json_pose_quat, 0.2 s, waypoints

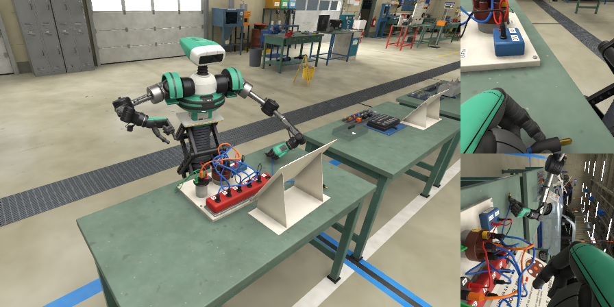R 505 -357 302, 66 40 -63, -42 90 12, 15, tips 15 26 124, 15 69 125, 6 43 74, -10 40 66, -21 39 59. L 411 298 24, -63 -17 -76, -25 97 -1, 4, tips 16 -32 124, 16 -57 126, 7 -45 63, -10 -43 56, -22 -42 51. Base. Camera 1724 -690 917, -77 41 -48, 45 89 4
{"right": {"position": [0.505, -0.357, 0.302], "rotation": [0.403, -0.172, 0.887, 0.148], "gripper": 0.015, "thumb": [0.015, 0.026, 0.124], "index": [0.015, 0.069, 0.125], "middle": [0.006, 0.043, 0.074], "ring": [-0.010, 0.040, 0.066], "little": [-0.021, 0.039, 0.059]}, "left": {"position": [0.411, 0.298, 0.024], "rotation": [0.344, 0.114, -0.931, 0.049], "gripper": 0.004, "thumb": [0.016, -0.032, 0.124], "index": [0.016, -0.057, 0.126], "middle": [0.007, -0.045, 0.063], "ring": [-0.010, -0.043, 0.056], "little": [-0.022, -0.042, 0.051]}, "base": [0.000, 0.000, 0.000]}

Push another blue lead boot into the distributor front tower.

{"right": {"rotation": [0.401, -0.172, 0.887, 0.149], "index": [0.014, 0.069, 0.125], "middle": [0.006, 0.044, 0.074], "ring": [-0.010, 0.040, 0.065]}, "left": {"position": [0.382, 0.296, 0.034], "rotation": [0.341, 0.113, -0.932, 0.049], "gripper": 0.000, "thumb": [0.018, -0.050, 0.118], "index": [0.019, -0.039, 0.119], "ring": [-0.011, -0.043, 0.056], "little": [-0.021, -0.042, 0.051]}, "base": [0.000, 0.000, 0.001]}
